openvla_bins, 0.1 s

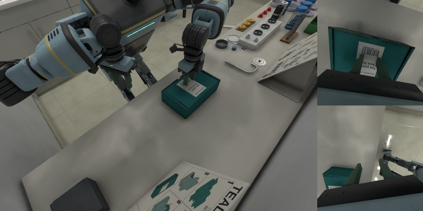R -139 -86 595, 4 59 81, -90 -33 28, 50. L 136 -115 687, 5 58 82, 72 -59 37, 36. Base. Camera 595, -5 -58 -81

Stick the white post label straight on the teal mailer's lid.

128 128 128 128 128 128 116 125 126 133 128 128 128 84 128 128 128
